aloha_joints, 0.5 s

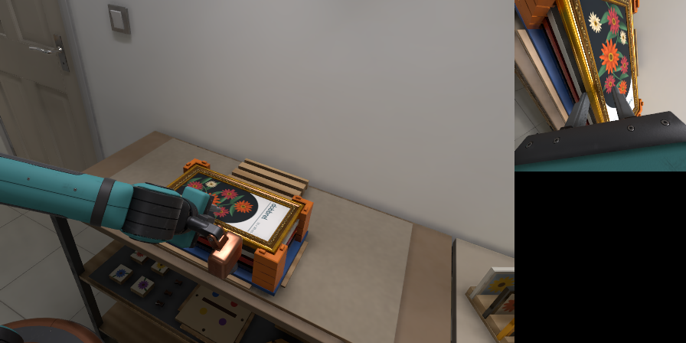R joints 58 -15 125 52 51 7, 448 -362 129, 74 -3 -67, 67 -3 74, 41. Camera -10 -648 645, 76 31 -57, 42 -90 8
[1.013, -0.267, 2.188, 0.900, 0.899, 0.127, 0.37]

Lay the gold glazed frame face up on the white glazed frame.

[0.983, -0.281, 2.025, 0.571, 1.073, 0.432, 0.37]
